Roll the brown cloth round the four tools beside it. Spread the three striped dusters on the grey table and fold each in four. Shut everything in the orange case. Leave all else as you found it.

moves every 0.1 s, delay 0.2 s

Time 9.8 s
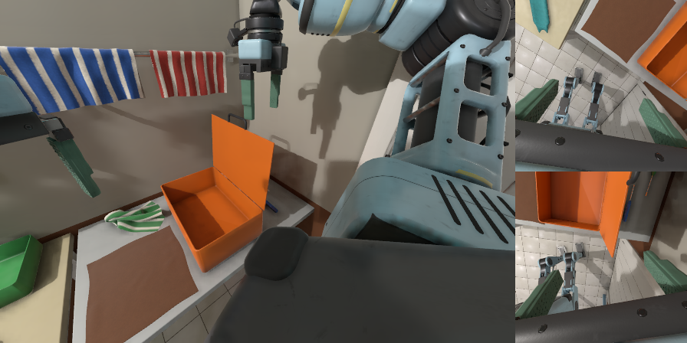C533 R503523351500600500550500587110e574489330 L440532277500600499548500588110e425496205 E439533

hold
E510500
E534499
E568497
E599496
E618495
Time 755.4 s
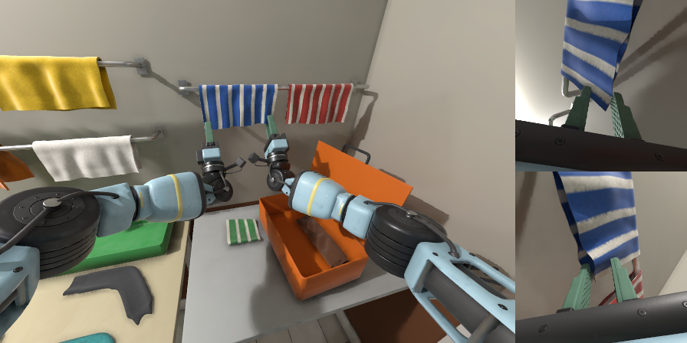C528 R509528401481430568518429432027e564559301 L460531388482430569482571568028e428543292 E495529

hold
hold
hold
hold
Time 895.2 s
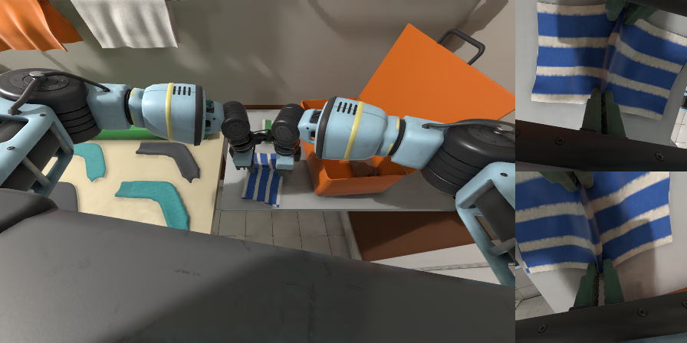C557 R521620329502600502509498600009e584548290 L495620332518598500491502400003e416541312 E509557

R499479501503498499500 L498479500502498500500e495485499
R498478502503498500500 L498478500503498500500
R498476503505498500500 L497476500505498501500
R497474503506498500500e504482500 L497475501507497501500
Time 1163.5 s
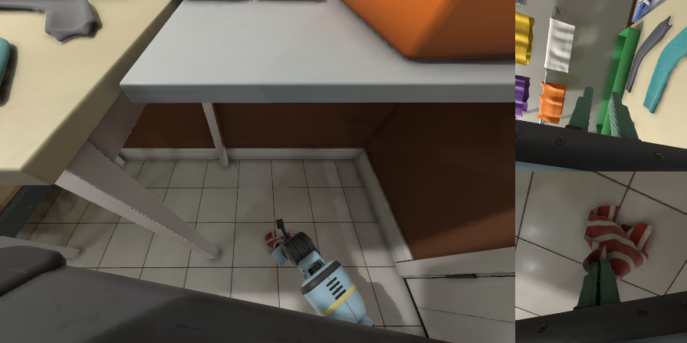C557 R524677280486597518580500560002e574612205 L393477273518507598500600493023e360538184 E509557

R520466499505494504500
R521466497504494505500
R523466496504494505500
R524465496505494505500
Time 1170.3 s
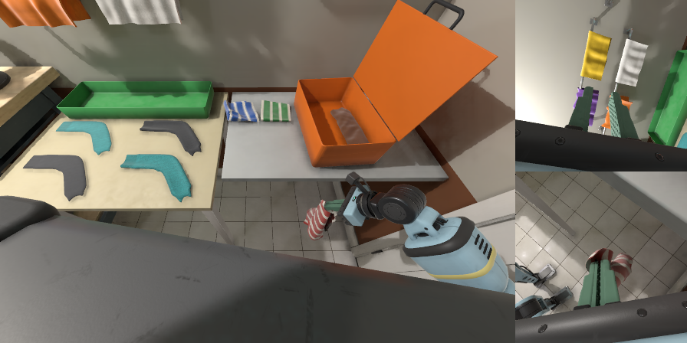C557 R558635306459585532561499579002e620592222 L398482305518506598500600494023e357531205 E509557

R500498499e500496500 Le500494498
L500499500
hold
hold
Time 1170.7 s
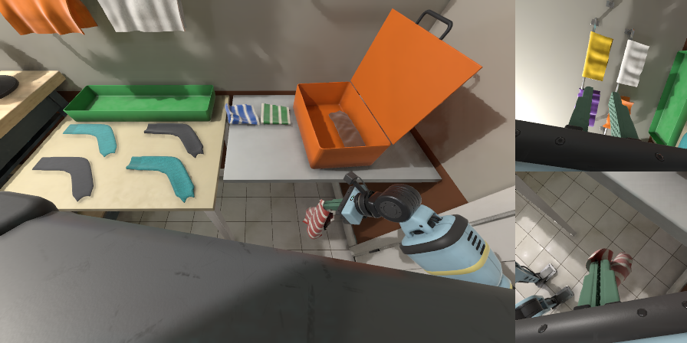C557 R559637307459585532561500579002e620593223 L398483306518507598500600493023e357531205 E509557

hold
hold
L500499500
hold
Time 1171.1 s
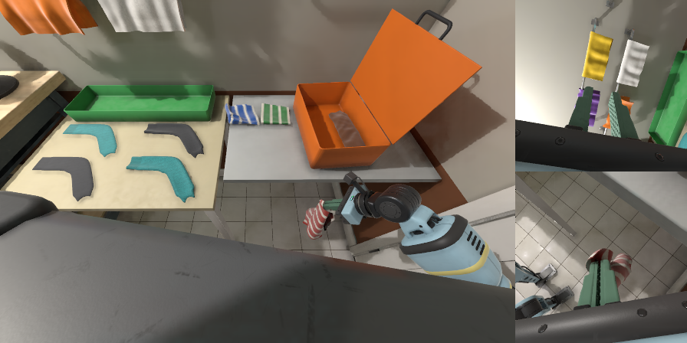C557 R558636307459585532561499579002e620593223 L398483306518507598500600493023e357532205 E509557

hold
hold
hold
R499495500499502501500
R497489501498505501500
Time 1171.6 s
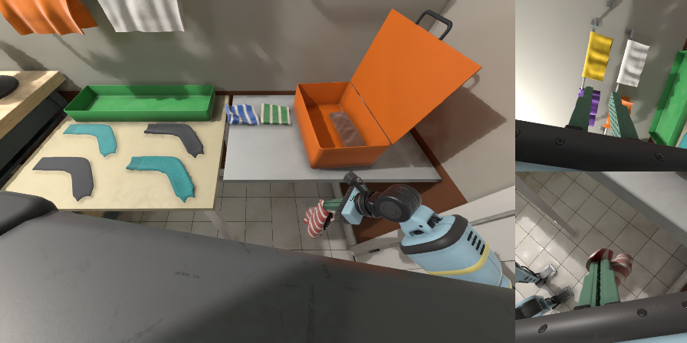C557 R558636307459585532561499579002e620593223 L398483306518507598500600493023e357531205 E509557

R494482502496509502500
R492476502495513503500
R491472502495515504500
R489469503495516504500
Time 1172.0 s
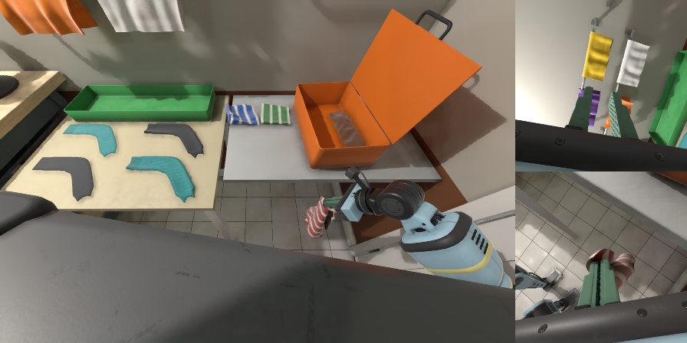C557 R556629307460586533570506571002e619594225 L398483306518507598500600493023e357531205 E509557

R489468503494517504500
R489469502494517504500
R490469502494517504500
R490470503494516504500
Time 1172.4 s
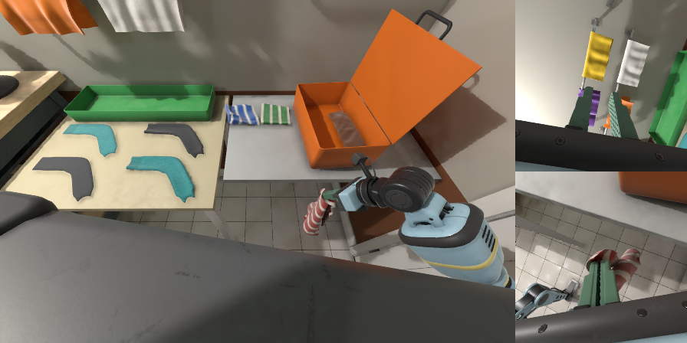C557 R552616308463586535585516551002e616596231 L398483306518507598500600493023e357531205 E509557

R489469503494516504500
R489469502494517504500
R489469502494517504500
R489469502494516505500e494488529
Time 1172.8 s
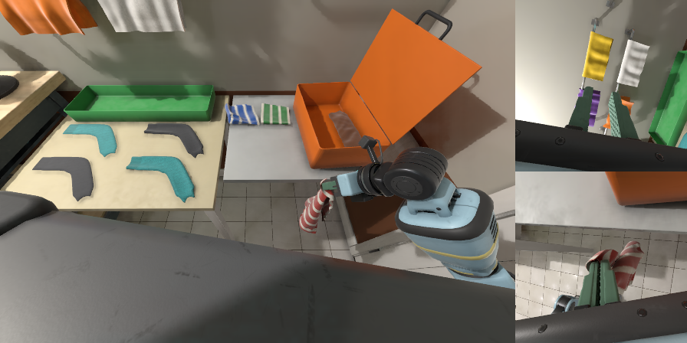C557 R547603309467587536593524527002e610596241 L398483306518507598500600493023e357531205 E509557

R488470502495516505500e503479530
R488472502495516505500e503476530
R486474501494516505500e499478528
R485475501494516506500e495480527
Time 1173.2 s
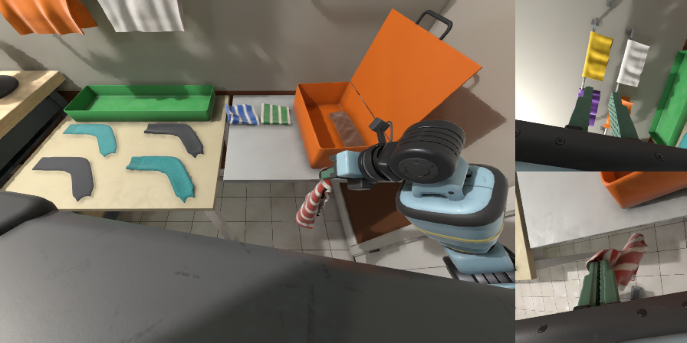C557 R542590309469588537595532501002e609589254 L398483306518507598500600493023e357531205 E509557

R485476501494516506500e493481525
R485477501494516506500e492480524
R484476501494516507500e492478523
R484477500494516507500e492479522
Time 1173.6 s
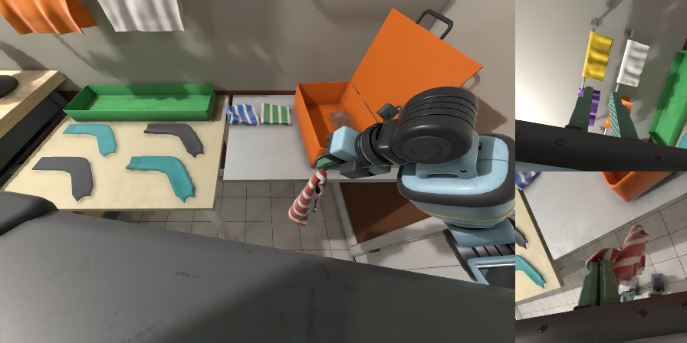C557 R536580310471589535589539476002e606580265 L398483306518507598500600493023e357531205 E509557

R484476500494516506500e491477522
R485477501494516506500e491475520
R485477501494516506500e492475518
R485477500494515507500e492474517
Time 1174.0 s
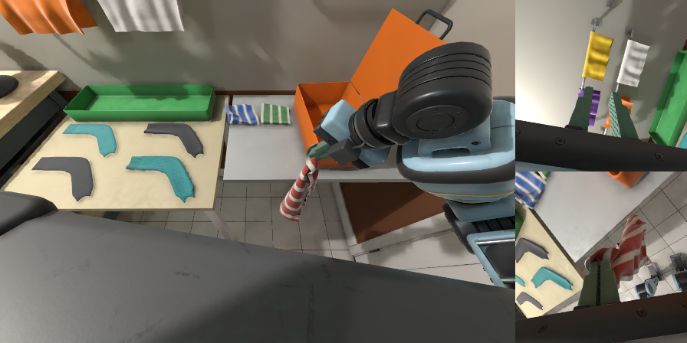C557 R530570310471589534576543452002e602570275 L398483306518507598500600493023e357531205 E509557

R484476500494515507500e492473516
R485477500494516506500e492472515
R485478501494515506500e492472513
R486480501495514506500e494473510
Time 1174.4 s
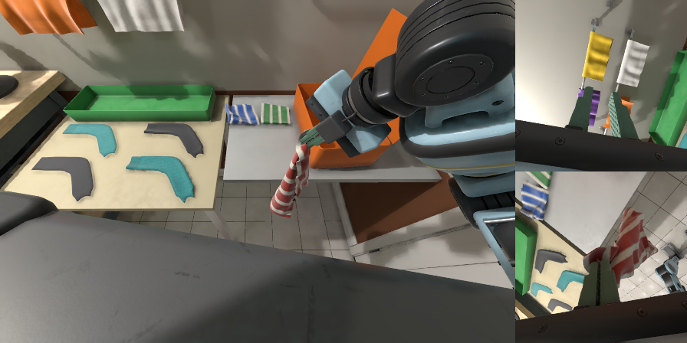C557 R523560310470590533558544432002e599558282 L398483306518507598500600493023e357531205 E509557

R489484500497510504500e496478507
R494490500498507503500e499485503
R497495500
hold
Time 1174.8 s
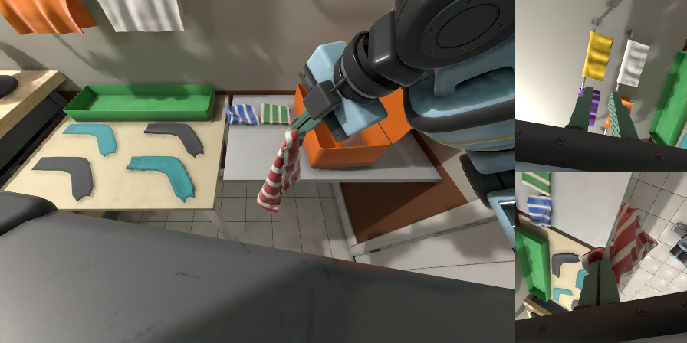C557 R518554310470590532544543421002e597549285 L398483306518507598500600493023e357531205 E509557

hold
hold
hold
hold
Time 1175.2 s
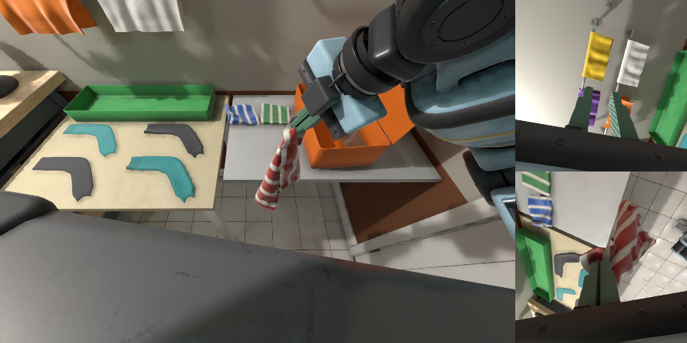C557 R518553310469590532543543421002e597549285 L398483306518507598500600493023e357531205 E509557

hold
hold
hold
hold
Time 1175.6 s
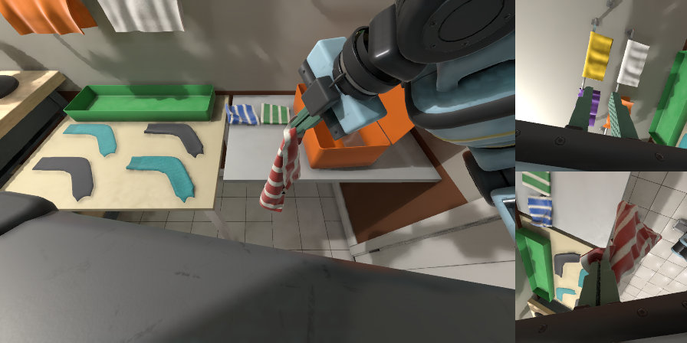C557 R518553310469590532543543421002e597549285 L398483306518507598500600493023e357531205 E509557

hold
hold
hold
hold
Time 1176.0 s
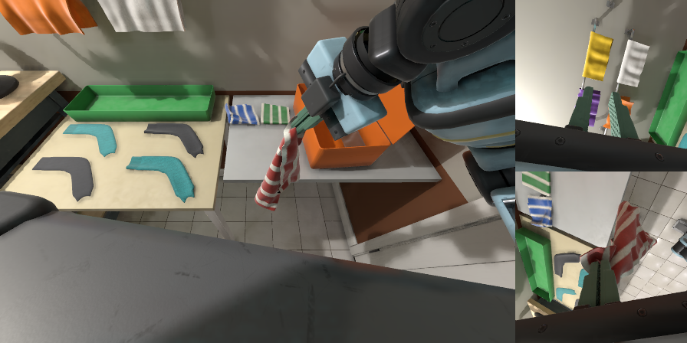C557 R518553310469590532543543421002e597549285 L398483306518507598500600493023e357531205 E509557

hold
hold
hold
hold
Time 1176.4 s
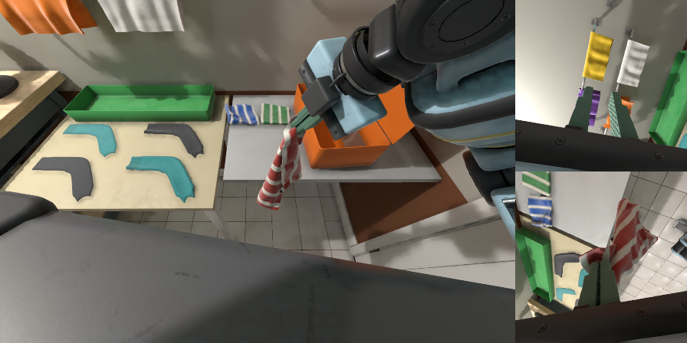C557 R518553310469590532543543421002e597549285 L398483306518507598500600493023e357531205 E509557

hold
hold
hold
hold
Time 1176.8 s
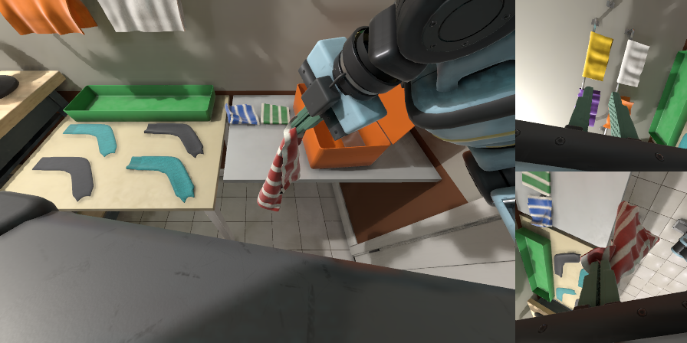C557 R518553310469590532543543421002e597549285 L398483306518507598500600493023e357531205 E509557

hold
hold
hold
hold
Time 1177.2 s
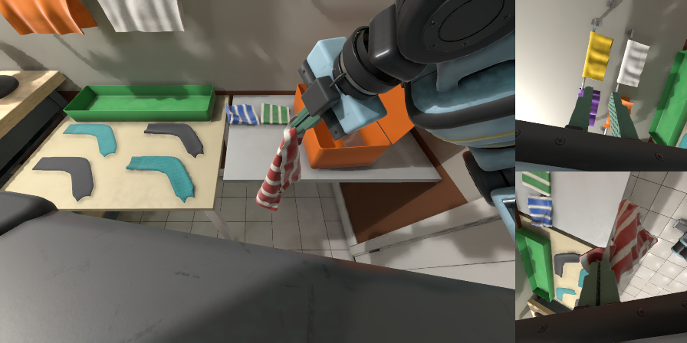C557 R518553310469590532543543421002e597549285 L398483306518507598500600493023e357531205 E509557

hold
hold
hold
hold
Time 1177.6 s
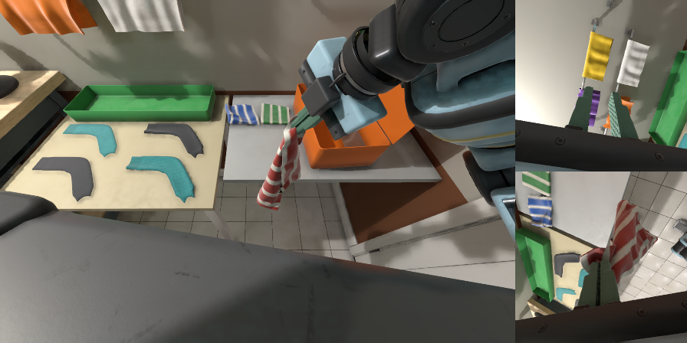C557 R518553310469590532543543421002e597549285 L398483306518507598500600493023e357531205 E509557

hold
hold
hold
hold
